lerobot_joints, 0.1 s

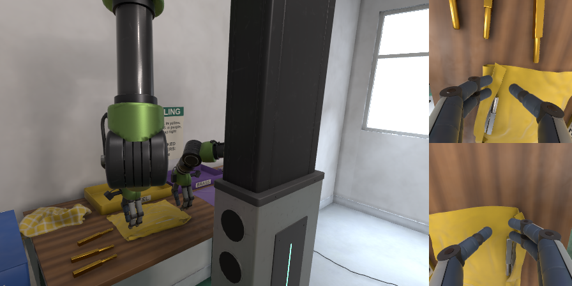R joints -36 -19 99 -30 -50 -131, 347 -79 894, 0 0 -100, -100 0 0, 26, tips 0 -22 145, 12 21 147, -12 21 146. L joints -25 -23 102 -23 -44 -143, 345 129 894, 0 0 -100, 100 0 0, 26, tips 0 22 145, 12 -21 147, -12 -21 146. Torso joints 839. Base. Camera -428 458 1344, 73 -66 -21, -66 -75 4
{"right_j1.pos": -35.9, "right_j2.pos": -19.4, "right_j3.pos": 99.3, "right_j4.pos": -29.6, "right_j5.pos": -49.6, "right_j6.pos": -131.0, "right_grip.pos": 20, "right_thumb_x.pos": 0.0, "right_thumb_y.pos": -22.0, "right_thumb_z.pos": 145.3, "right_index_x.pos": 11.5, "right_index_y.pos": 20.7, "right_index_z.pos": 146.8, "right_middle_x.pos": -11.5, "right_middle_y.pos": 20.6, "right_middle_z.pos": 146.4, "left_j1.pos": -25.4, "left_j2.pos": -23.1, "left_j3.pos": 101.9, "left_j4.pos": -23.5, "left_j5.pos": -44.3, "left_j6.pos": -142.5, "left_grip.pos": 21, "left_thumb_x.pos": 0.0, "left_thumb_y.pos": 22.3, "left_thumb_z.pos": 145.3, "left_index_x.pos": 11.5, "left_index_y.pos": -21.2, "left_index_z.pos": 146.9, "left_middle_x.pos": -11.5, "left_middle_y.pos": -21.2, "left_middle_z.pos": 146.5, "t1.pos": 839.0, "forward.pos": 0.0, "left.pos": 0.0, "turn_left.pos": 0.0}

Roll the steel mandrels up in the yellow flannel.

{"right_j1.pos": -36.6, "right_j2.pos": -19.8, "right_j3.pos": 99.5, "right_j4.pos": -30.3, "right_j5.pos": -49.6, "right_j6.pos": -129.7, "right_grip.pos": 21, "right_thumb_x.pos": 0.0, "right_thumb_y.pos": -22.5, "right_thumb_z.pos": 145.3, "right_index_x.pos": 11.5, "right_index_y.pos": 20.5, "right_index_z.pos": 146.1, "right_middle_x.pos": -11.5, "right_middle_y.pos": 20.7, "right_middle_z.pos": 146.3, "left_j1.pos": -26.0, "left_j2.pos": -23.6, "left_j3.pos": 102.3, "left_j4.pos": -23.8, "left_j5.pos": -44.4, "left_j6.pos": -141.7, "left_grip.pos": 21, "left_thumb_x.pos": 0.0, "left_thumb_y.pos": 22.4, "left_thumb_z.pos": 145.3, "left_index_x.pos": 11.5, "left_index_y.pos": -21.3, "left_index_z.pos": 146.9, "left_middle_x.pos": -11.5, "left_middle_y.pos": -21.3, "left_middle_z.pos": 146.4, "t1.pos": 839.0, "forward.pos": 0.2, "left.pos": 0.1, "turn_left.pos": 0.0}
